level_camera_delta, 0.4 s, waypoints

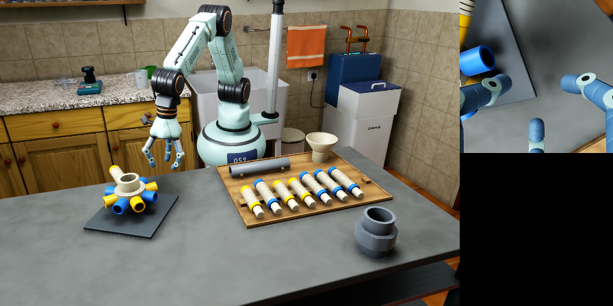R -214 482 930, -13 99 -7, 87 15 47, 57, tips 0 -37 146, 31 18 147, -31 18 146. Base. Camera 594, -1 44 90, 100 2 0

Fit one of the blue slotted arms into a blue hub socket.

R653500501500506501499t500500500i500500500m500500500 B500500500
